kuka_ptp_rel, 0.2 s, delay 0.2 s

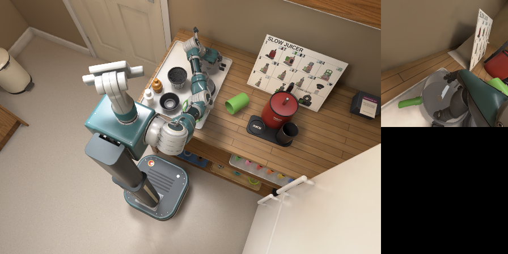R joints 52 2 -46 56 -3 -90 103, 707 -53 870, 22 11 -97, 42 -91 -1, 86, tips 13 1 124, 24 103 125, 6 101 126, -9 40 66, -21 39 60. Torso joints 738. Base. Camera -212 -374 2151, 35 17 -92, 43 -90 0

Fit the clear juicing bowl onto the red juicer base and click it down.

PTP_REL {A1 0.01, A2 -0.02, A3 0.02, A4 -0.06, A5 0.00, A6 0.04, A7 -0.01}
GRIP(96.0)
SET_thumb({thumb_x -2.4, thumb_y -0.5, thumb_z -0.6})
SET_middle({middle_x 0.0, middle_y 1.0, middle_z -0.1})
